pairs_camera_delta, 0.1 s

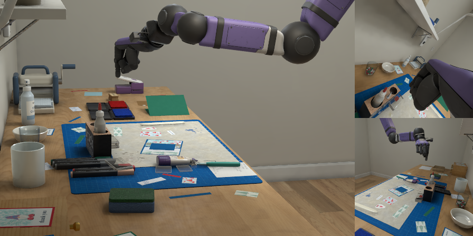R -152 -114 1552, -31 86 40, -60 -50 62, 0, tips 21 44 80, 18 49 119, 6 37 87, -9 31 78, -19 32 71. Camera 1240, 2 -97 -25

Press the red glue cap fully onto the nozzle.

position x=+7 y=-7 z=+4 rotation rx=+0.1 ry=+0.1 rz=-0.1 thumb thumb_x=-1 thumb_y=+0 thumb_z=+0 index index_x=+0 index_y=+0 index_z=+0 middle middle_x=+0 middle_y=+0 middle_z=+0 ring ring_x=+0 ring_y=+0 ring_z=+0 little little_x=+0 little_y=+0 little_z=+0
